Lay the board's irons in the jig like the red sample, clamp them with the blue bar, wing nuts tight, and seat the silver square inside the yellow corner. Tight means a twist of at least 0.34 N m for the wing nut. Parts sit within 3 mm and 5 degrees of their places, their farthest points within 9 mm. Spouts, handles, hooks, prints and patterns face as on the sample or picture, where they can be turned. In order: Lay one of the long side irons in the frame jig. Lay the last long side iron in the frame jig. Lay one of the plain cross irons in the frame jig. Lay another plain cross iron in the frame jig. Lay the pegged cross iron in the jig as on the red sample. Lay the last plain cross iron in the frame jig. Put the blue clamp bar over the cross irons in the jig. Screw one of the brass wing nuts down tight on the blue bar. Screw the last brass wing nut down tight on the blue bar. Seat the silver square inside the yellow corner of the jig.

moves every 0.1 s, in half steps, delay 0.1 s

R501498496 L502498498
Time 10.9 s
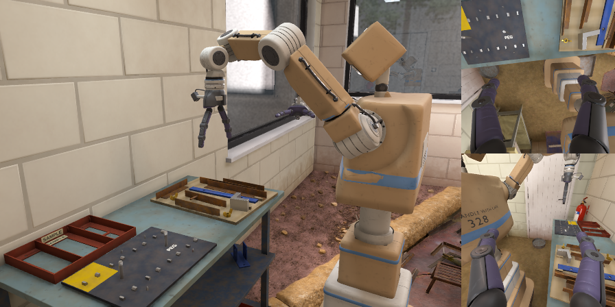C514 R567551610471507405404502530126t500426646i500574647e643552656 L488553508500600500553500585126t500575646i500426647e533488474

R501494496 L503496497
R503486495e491488498 L503488497e499492504
R503474495e489478496 L503478495e497480505
R503466495e487468497 L501468496e497472507
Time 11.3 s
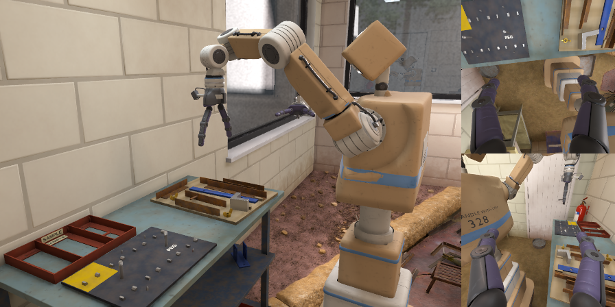C514 R566549610471507405404502529126t500426646i500574647e643551655 L488551508500600500553500585126t500575646i500426647e533487475

R503458495e487460497 L501460496e498466509
R501448496e487452497 L503448497e503458512
R501442496e485450497 L503442497e505456513
R503444495e487450497 L502446498e503458512
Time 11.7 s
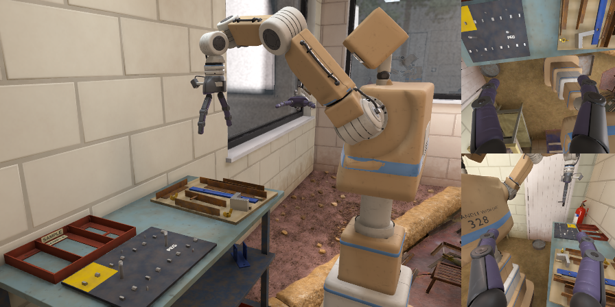C514 R566539610471507405404502530126t500426646i500574647e641543655 L488541508500600500553500585126t500575646i500426647e534478475

R503452493e491452498 L502454498500500500500e498462509
R501454494e491452498 L502456498e500460508
R501454496e491454498 L503456497e499460506
R503454495e491454498 L503456495e497460507
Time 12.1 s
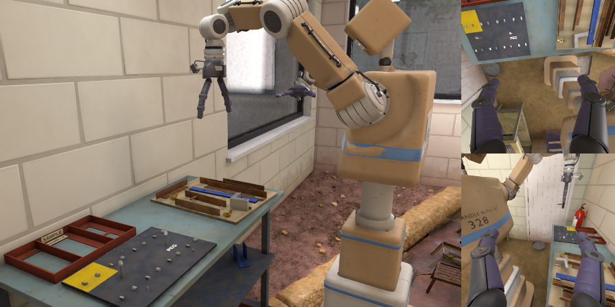C514 R566529610471507405404502530126t500426646i500574647e640533654 L488531508500600500553500585126t500575646i500426647e534468476

R503454495e491454498 L503456495e497462507
R503452495e491452498 L502456498e498460509
R503452495e491452498 L502454498e498460509
R501452496e491452498 L502454498e499458506
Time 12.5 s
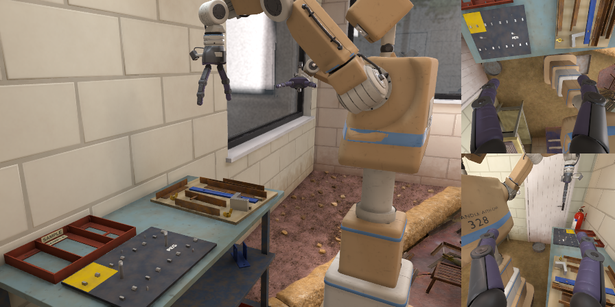C514 R567519610471507405404502530126t500426646i500574647e639523654 L488521508500600500553500585126t500575646i500426647e534459476

R503454493e491454498 L503454495e497460507
R503452493e491452498 L503454495e498460509
R503450493e491452498 L503452497e500458508
R503452495e491452498 L503454497e498460509
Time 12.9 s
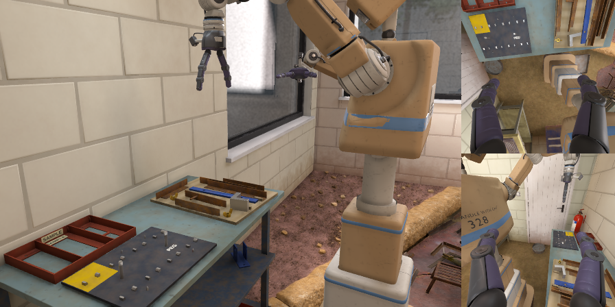C514 R566509610471507405404502530126t500426646i500574647e638514654 L488511508500600500553500585126t500575646i500426647e534449476

R503454495e491452498 L502454498e498460509
R503456495e494452499 L501458496e497460507
R503464493e496456499 L503468495e494464499
R501474494e496466499 L503476495e494474499
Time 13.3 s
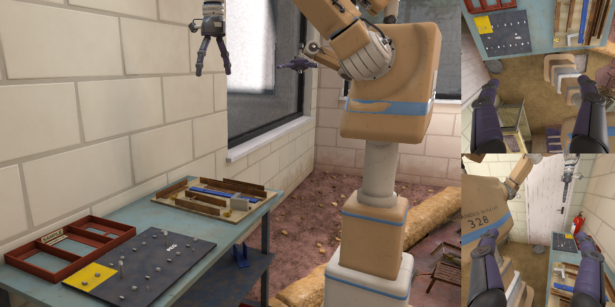C514 R567500610471507405404502529126t500426646i500574647e638504654 L488502508500600500553500585126t500575646i500426647e534439476

R503486493e496480499 L503486495e497488505
hold
hold
hold
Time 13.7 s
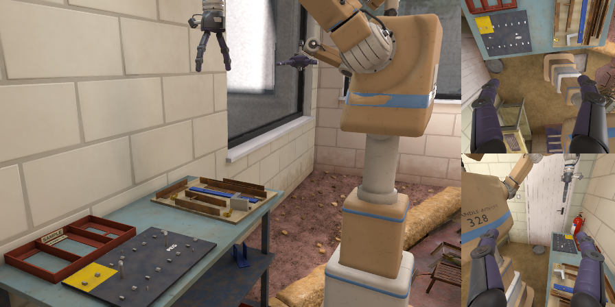C514 R566498610471507405404502529126t500426646i500574647e638500654 L488500508500600500553500585126t500575646i500426647e533435474

L503498497
hold
B501501502
B503504509
B506507519
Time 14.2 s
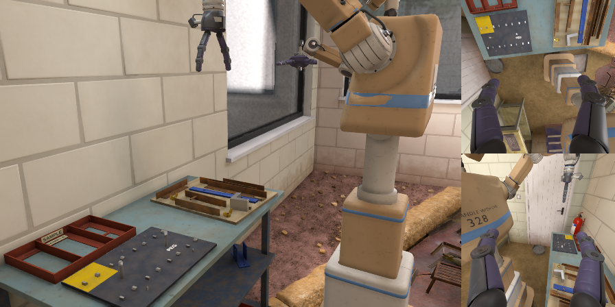C514 R566498610471507404404502529126t500426646i500574647e637500654 L488500507500600500553500585126t500575646i500426647e533435474

B509511530
B512515539
R498496492 B515519547
B517522555
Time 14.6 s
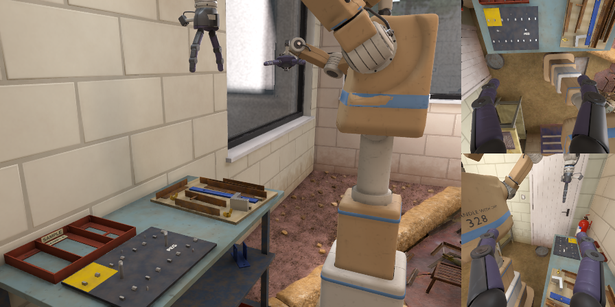C514 R550498601481507402402502519126t500426646i500574647e620500652 L483500491500600500544500590126t500575646i500426647e532435465

B519525563
B520527568
B522530575
B523530577
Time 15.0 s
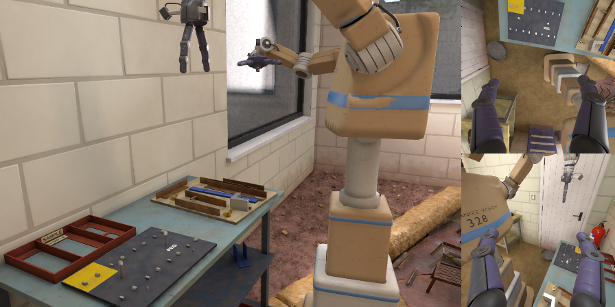C514 R523498580501507400400502500126t500426646i500574647e583500644 L479500459500600500525500597126t500575646i500426647e532435444

B524532579
B524532579
B524532580
B523530576
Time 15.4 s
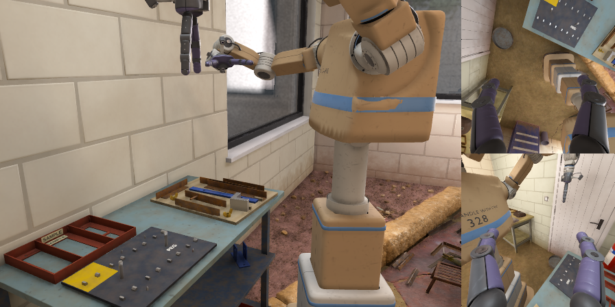C514 R496498548524507403403502476126t500426646i500574647e539500625 L482500419500600500502500600126t500575646i500426647e537435417

B522530575
B521528570
B519526564
B518523557
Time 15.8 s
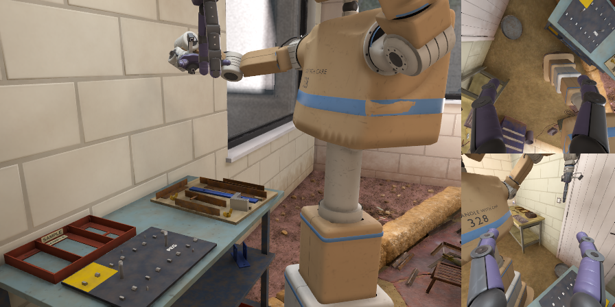C514 R479497513545507411411502455126t500426646i500574647e504500598 L493500385500600500480500598126t500575646i500426647e548434395

B515519548
B512516541
B509512531
B507508521
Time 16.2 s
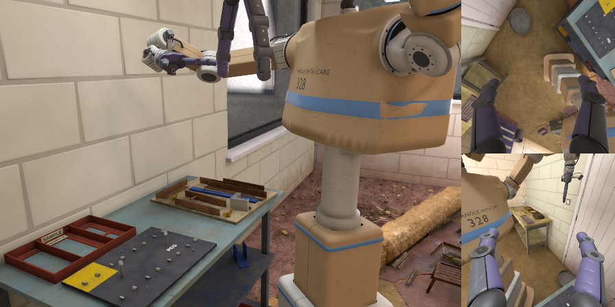C514 R472497489557507418418502443126t500426646i500574647e483500574 L504500364500600500466500594126t500575646i500426647e558435381

B504504510
B503502507
B509503516
B518506532
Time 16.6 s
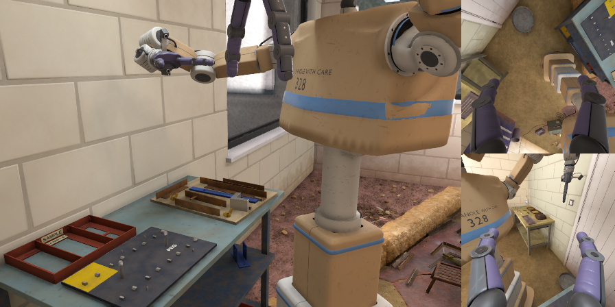C514 R471497483560507420420502440126t500426646i500574647e478500567 L508499360500600500462500593126t500575646i500426647e561435377

B525510545
B530513555
B533514560
B532514558
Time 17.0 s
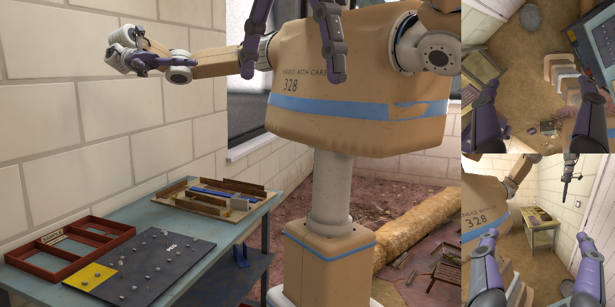C514 R461498458571507430430502429126t500426646i500574647e459500545 L516500341500600500449500586126t500575646i500426647e565435368

B530513554
B524509543
B516506530
B507503514
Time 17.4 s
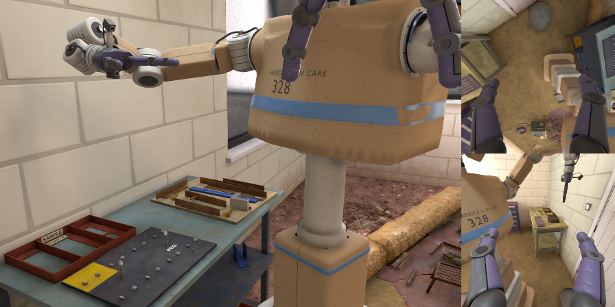C514 R457497432581507441441502419126t500426646i500574647e440500517 L528500325500600500437500578126t500575646i500426647e574434358

hold
hold
hold
hold
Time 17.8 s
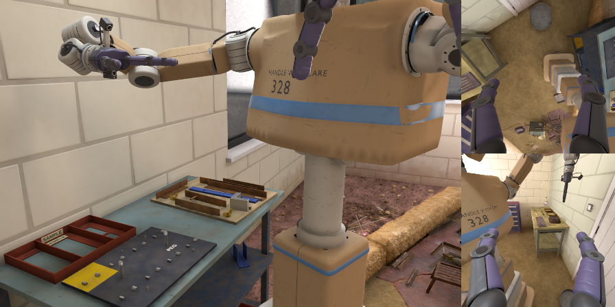C514 R457497431581507442442502419126t500426646i500574647e438500513 L530499325500600500436500577126t500575646i500426647e576434357

hold
hold
hold
hold
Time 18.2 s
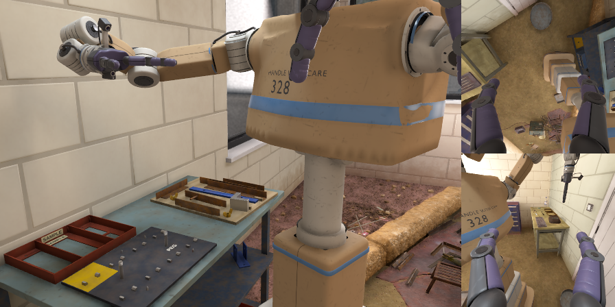C514 R456497431581507442442502419126t500426646i500574647e438500512 L529500324500600500436500577126t500575646i500426647e575435357

R507502513499504504500t500510500i500490500
R505510522496508509500t500512500i500488500
R504518536495510513500t500511500i500489500e513516559
R503524551494514520500t500508499i500490499e520510584
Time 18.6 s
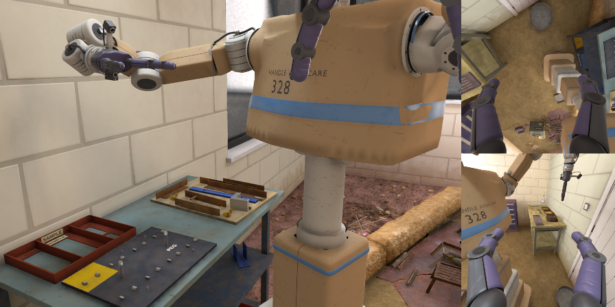C514 R456499434579509439439498421111t500436646i500563647e439502516 L529500324500600500436500577126t500575646i500426647e575435357

R505534569495516526500t500506500i500489500e532502603
R506542585500516529500t500505500i500489500
R505548591504514530500t500506500i500488500 L504500501
R505550591509512531500t500507500i500489500
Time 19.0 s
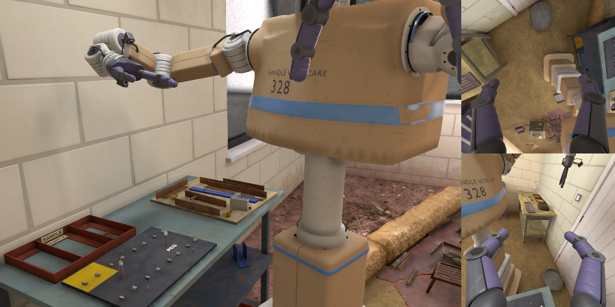C514 R456508449568523430432484429091t500444646i500551647e446503539 L529500325500600500436500577126t500575646i500426647e575435357

R508552592515508532500t500508500i500489500
R511550590519506531500t500508500i500488500
R513550589522504528500t500508500i500488500
R515550591524502528500t500508500i500488500
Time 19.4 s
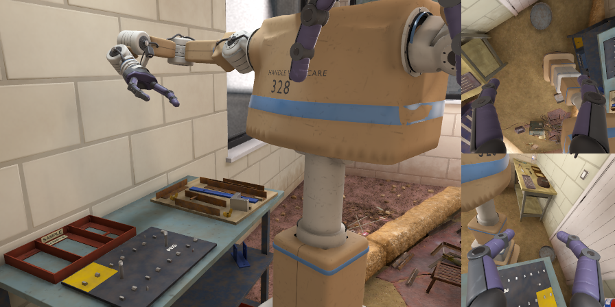C514 R456521469556545430432476431067t500454646i500537647e459487559 L529500325500600500436500577126t500575646i500426647e574435357

R515548589528500527500t500508500i500488500e548436522
R515546587530500524500t500511500i500487500
R515546581531498522500t500512500i500487500
R517546578533498521500t500512500i500494500
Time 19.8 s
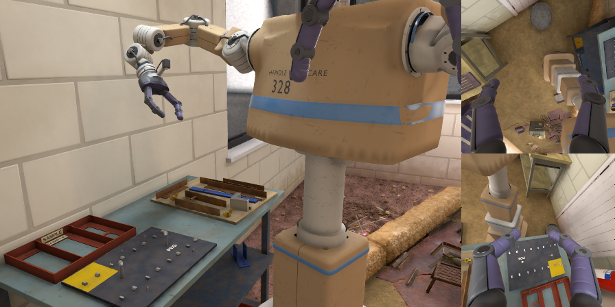C514 R458532489544567441436478427041t500465646i500523647e472470566 L529500325500600500436500577126t500575646i500426647e574435357

R518544576533496520500t500513500i500494500
R520544575532496518500t500513500
R520544573534496517500t500504499i500492498
R520544573538496514500t500512495i500479491
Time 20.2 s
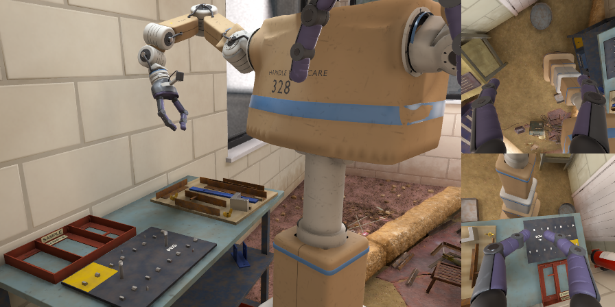C514 R460543506534585460440487421018t500481646i500516647e479461566 L529500324500600500436500577126t500575646i500426647e574435357

R522546573537494512500t500503500i500501500
R522546575537494510500i500506502
R525548578539494508500
R529550578538494504500e474494483
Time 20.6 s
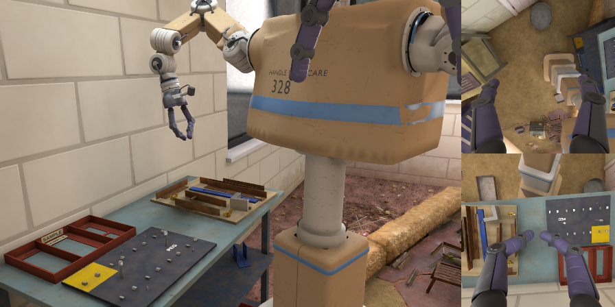C514 R464554523528595486444504417011t500485646i500512646e480457564 L529500324500600500436500577126t500575646i500426647e574435357

R531552579535494503500e468502482
R532552583535494503500
R532552581533494503500
R533554579531496502500
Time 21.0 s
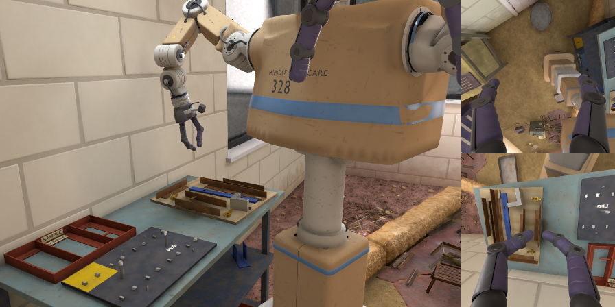C514 R470567542526596512447525419014t500484646i500515646e474457562 L529500324500600500436500577126t500575646i500426647e574435357

R538554580527496500500
R540554579525496501500
R540554579523496501500
R541554577518496500500
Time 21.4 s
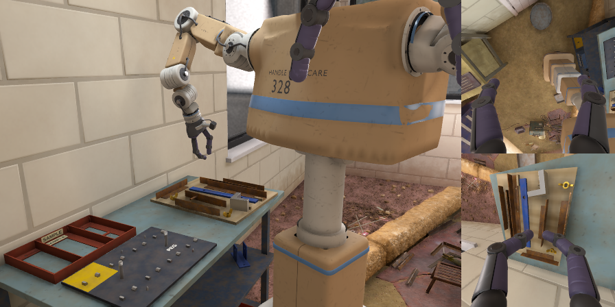C514 R478579560525591532450540424014t500484646i500515646e468466562 L529500325500600500436500577126t500575646i500426647e574435357

R544556581514498499500
R546554580510498500500
R548554580500500500500
R547552578490500502500
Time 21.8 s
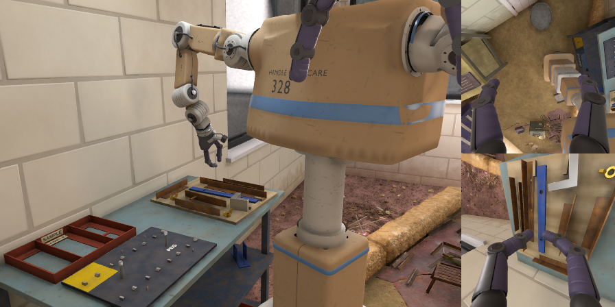C514 R487592578526588540451548427014t500484646i500515647e465475562 L529500325500600500436500577126t500575646i500426647e574435357

R550552581486500503500
R550550579487500505500
R546550572490498508500
R544552564492498510500
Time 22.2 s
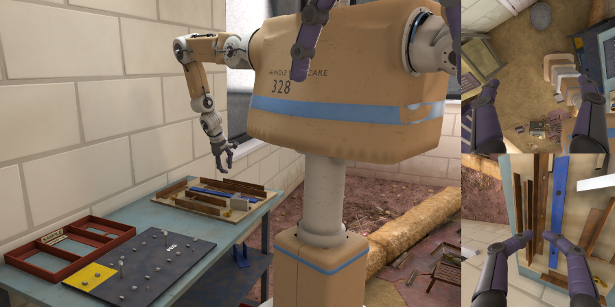C514 R497604596524591533451541423014t500484646i500515647e465484564 L529500325500600500436500577126t500575646i500426647e574435357

R535548548494500510500
R525544531495500507500
R516534515
R507522505
